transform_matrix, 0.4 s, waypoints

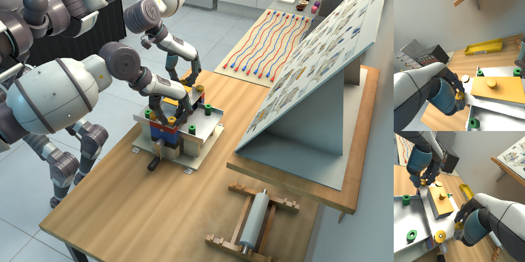R 728 -100 975, 1 -1 -100, 77 64 0, 16, tips 20 41 152, 35 79 154, 8 77 153. L 666 92 975, 0 -1 -100, -79 -61 1, 18, tips 20 -39 153, 35 -77 155, 9 -76 154. Base. Camera 1121 -716 1607, -32 65 -68, 89 45 1
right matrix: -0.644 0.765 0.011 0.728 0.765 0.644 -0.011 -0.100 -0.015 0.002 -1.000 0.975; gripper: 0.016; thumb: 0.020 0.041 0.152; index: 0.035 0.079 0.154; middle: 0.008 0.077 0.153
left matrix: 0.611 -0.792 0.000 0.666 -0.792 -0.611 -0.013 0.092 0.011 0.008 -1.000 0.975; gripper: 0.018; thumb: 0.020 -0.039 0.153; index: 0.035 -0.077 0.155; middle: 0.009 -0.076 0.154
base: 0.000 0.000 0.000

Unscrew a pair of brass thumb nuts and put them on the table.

right matrix: -0.784 0.621 0.006 0.727 0.621 0.784 0.003 -0.098 -0.003 0.006 -1.000 0.975; gripper: 0.018; thumb: 0.020 0.040 0.151; index: 0.035 0.080 0.154; middle: 0.008 0.078 0.153
left matrix: 0.781 -0.625 -0.006 0.666 -0.624 -0.781 0.006 0.093 -0.009 -0.001 -1.000 0.975; gripper: 0.020; index: 0.035 -0.080 0.155; middle: 0.009 -0.078 0.154
